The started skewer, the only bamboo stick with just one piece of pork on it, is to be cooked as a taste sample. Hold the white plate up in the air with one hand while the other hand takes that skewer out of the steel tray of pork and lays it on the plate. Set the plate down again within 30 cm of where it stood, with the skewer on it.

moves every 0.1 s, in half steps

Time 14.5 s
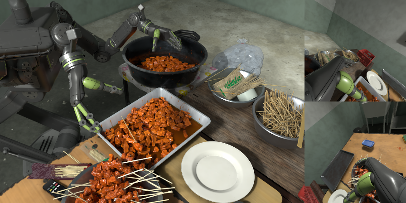C542 R470622378580557482456536418096t515488623i521606624m504606625r487607622l472604602e374579381 L514658515517539409401504483096t515512623i521394624m504394625r487393622l472396602e430696568

R498498502t503501500i500499500m500499500r500499500l500499500 L500498502
Rt499509501i500502499m500487501r500494501
Rt497519503i500501500
Rt496530503i500497500m500489500r500495500l501498501
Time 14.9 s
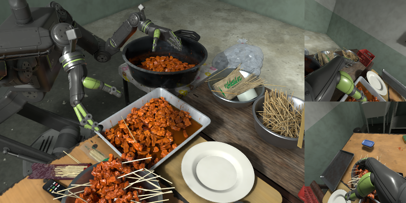C542 R470622378580557482456536418085t514501625i521607624m504595626r487601622l472603602e374579381 L514657515517539409401504483096t515512623i521394624m504394625r487393622l472396602e430695568

Rt498530501i500496501m500494499r500496500l501497502
Rt501530498i500497501m500497499r500496500
Rt504529495i500495501r500496499l500499501
Rt505527493i500496500l499502499
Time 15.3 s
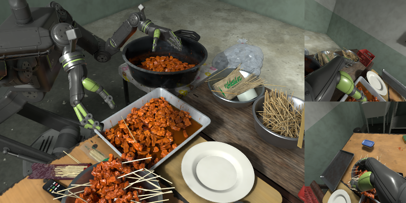C542 R470622378580557482456536418042t515538623i521600625m504591625r488596622l473601604e374579381 L514657515517539410401504483096t515512623i521394624m504394625r487393622l472396602e430695568

Rt504521494i500498500l499503498
Ri500497500
Ri500496500
hold
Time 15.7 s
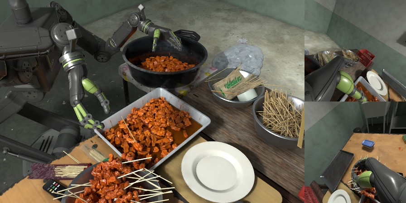C542 R470622378580557482456536418023t518554619i521595625m504591625r488596621l473600604e374579381 L514657515517539410401504483096t515512623i521394624m504394625r487393622l472396602e430695568

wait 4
R500496502
hold
R499496504
hold
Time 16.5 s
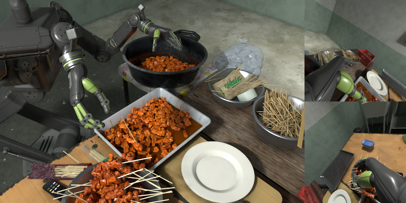C542 R470622379580557482456536418023t518554619i521595625m504591625r488596621l473600604e374579381 L514657515517539410401504483096t515512623i521394624m504394625r487393622l472396602e430695568

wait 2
R498500502502500500500
R498504502504498501500
R499512504511498502500e495506495
R497518507517496503500e491508494
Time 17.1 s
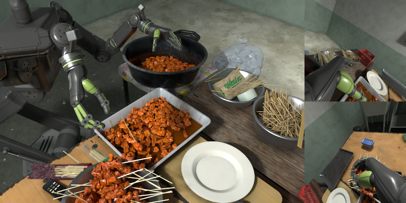C542 R470624379580558485456539419023t518554619i521595625m504591625r488596621l473601604e374580381 L514658515517539410401504483096t515512623i521394624m504394625r487393622l472396602e430695568

R496522511521494502500e488512490
R497526515527492503500e485518486
R495528519533490502500e485522485 L498500500
R499530527537488501500e482526481
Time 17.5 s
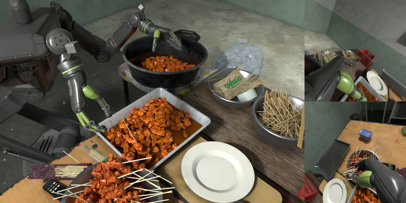C542 R469630382579561501460554426023t518554619i521595625m504591625r488596621l472601604e371584378 L514658515517539410401504483096t515512623i521394624m504394625r487393622l472396602e430695568

R500528533542486498500e484530481
R503524540548486495500e481536477
R509514547551484490500e483538477
R512506553554482486500e485542476
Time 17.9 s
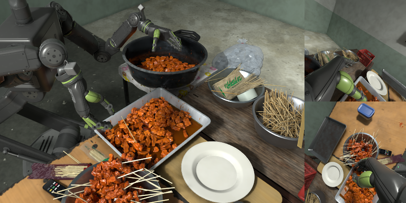C542 R470635392580553530469578445023t518554619i521595625m504591625r488596621l472601604e367591373 L514658515517539410401504483096t515512623i521394624m504394625r487393622l472396602e430696568

R516494554559482481500e485548474
R522480553561484476500e489552474
R526466550564488474500e495556474
R530452543566490469500e498558476
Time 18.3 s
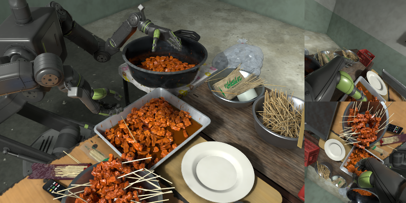C542 R475630404581519556489598484023t518554619i521595625m504591625r488596621l472601604e365602368 L514658515517539410401504483096t515512623i521394624m504394625r487393622l472396602e429695568

R534440530567494465500e502560477
R535432516566500463500e506560479
R538430499565506466500e512560479
R544432484565512468500e523560481
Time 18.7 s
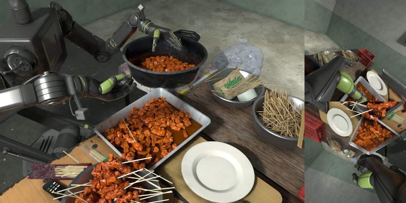C542 R483615407579469553515593532023t518554619i521595625m504591625r488596621l472601604e366614363 L514657515517539410401504483096t515512623i521394624m504394625r487393622l472396602e430696568

R549442468564518472500e530558484
R553456456561522478500e530556486
R556474449559526487500
R561494448556528496500
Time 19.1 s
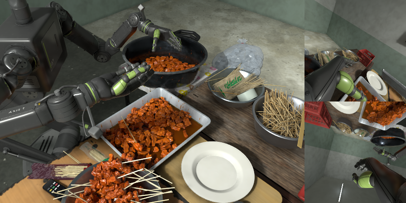C542 R494604396577439519537566565023t518554619i521595625m504591625r488596621l472601604e374626360 L514658515517539410401504483096t515512623i521394624m504394625r487393622l472396602e430696568

R567516455550528505500
R569536465546526516500
R570554481539522525500
R569570497533520533500
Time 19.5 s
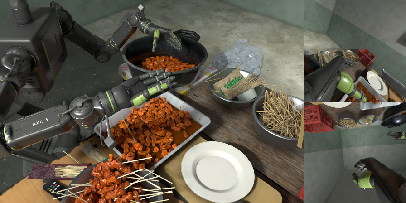C542 R509613387583446483546546576023t518554619i521595625m504591625r488596621l472602604e385635360 L514658515517539410401504483096t515512623i521394624m504394625r487393622l472396602e430696568

R564578517524514540500e565510508
R557588534515508548500e565508510
R548598550506504554500e568504514
R537590556494500556500e570492517
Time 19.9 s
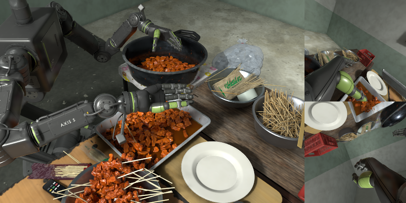C542 R523633392593479471536551578023t518554619i521595625m504591625r488596621l472602604e400636362 L514658515517539410401504483096t515512623i521394624m504394625r487393622l472396602e430696568

R525580558482494556500e569482520
R514564552473488554500e564474525 Le500500498
R503544540468486549500e555472524
R495528527463484543500e549466525
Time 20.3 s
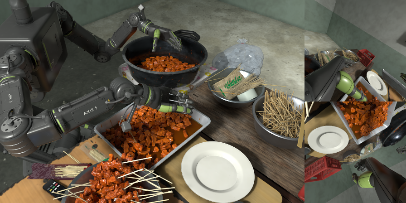C542 R527649403597512478506573568023t518554619i521595625m504591625r488596621l472602603e413632367 L514658515517539410401504483096t515512623i521394624m504394625r487393622l472396602e429695567

R491514516460482538500e543464524
R487504508462482534500e537466524
R487494505465482531500e535466524
R484490499467484529500e531470523
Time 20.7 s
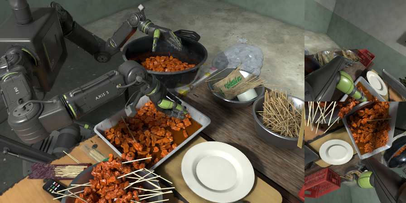C542 R525652405594532485478587544023t518554619i521595625m504591625r488596621l472602603e421624372 L514658515517539410401504483096t515512623i521394624m504394625r487393622l472396602e430696567

R481484495468486526500e524466522 L498498502
R481480495472486524500
R481478495477488520500
R483480497479488520500
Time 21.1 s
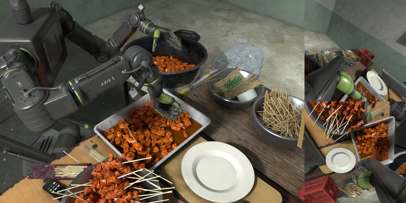C542 R521649404588545487458588522023t518554619i521595625m504591625r488596621l472602603e425618376 L514658515517539409401504483096t515512623i521394624m504394625r487393622l472396602e430696568

R483482497483490517500
R485482497486492513500
R487484496490494510500e506482509
R492488500493496507500e503482507
